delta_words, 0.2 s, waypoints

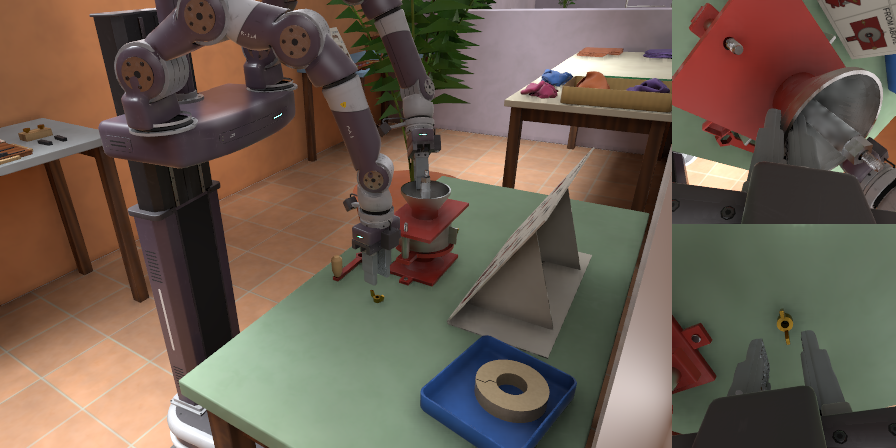R 62 555 875, 1 100 0, -71 1 -70, 29. L 180 436 1061, 0 86 -51, 0 -51 -86, 7. Base. Camera 622, -2 44 90, 100 4 0

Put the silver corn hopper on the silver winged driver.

R right 0 L left 1 down 1 tipaway 0 open 22 B500500500
